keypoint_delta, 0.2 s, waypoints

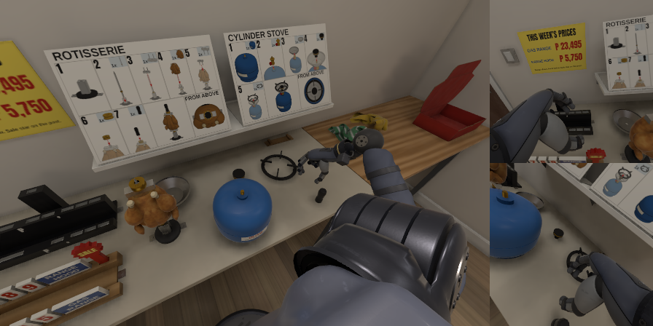R 236 515 451, -11 99 -11, -71 0 71, 47, tips 15 16 124, 24 78 125, 6 78 126, -10 40 66, -21 39 59. L -479 323 155, 27 83 49, 68 20 -71, 53, tips 15 -13 124, 23 -81 125, 6 -81 125, -10 -41 66, -21 -39 60. Base. Head -40 45. Camera 662, 0 71 71, 100 0 0

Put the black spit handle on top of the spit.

R541517504508503517515502510t500500500i500499500m500500500r500500499l500500500 L495500496498498507502500498t500500500i500500500m500500500r500500500l500499499 B500500500 E501500
